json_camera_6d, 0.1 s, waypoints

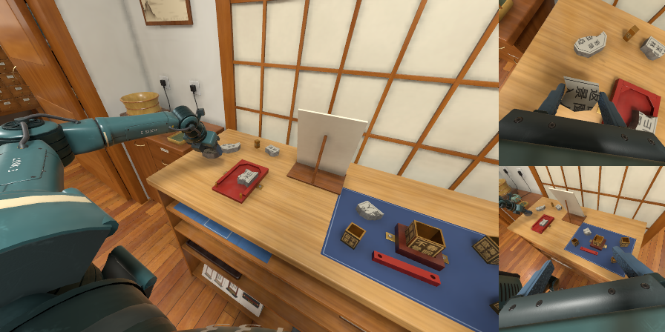R 353 56 35, -3 4 100, 99 -11 4, 110. L -148 -61 725, 19 36 91, 94 20 -27, 62. Base. Head 32 36. Camera 464, 0 -81 -59
{"right": {"position": [0.353, 0.056, 0.035], "rotation": [-0.111, -0.993, 0.040, 0.993, -0.109, 0.038], "gripper": 0.110}, "left": {"position": [-0.148, -0.061, 0.725], "rotation": [0.281, -0.911, 0.300, 0.941, 0.202, -0.270], "gripper": 0.062}, "base": [0.000, 0.000, 0.000], "head": [0.560, 0.635]}

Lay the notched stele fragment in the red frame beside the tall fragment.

{"right": {"position": [0.353, 0.056, 0.035], "rotation": [-0.111, -0.993, 0.040, 0.993, -0.109, 0.038], "gripper": 0.110}, "left": {"position": [-0.134, -0.057, 0.718], "rotation": [0.086, -0.938, 0.336, 0.995, 0.063, -0.079], "gripper": 0.052}, "base": [0.000, 0.000, 0.000], "head": [0.553, 0.633]}
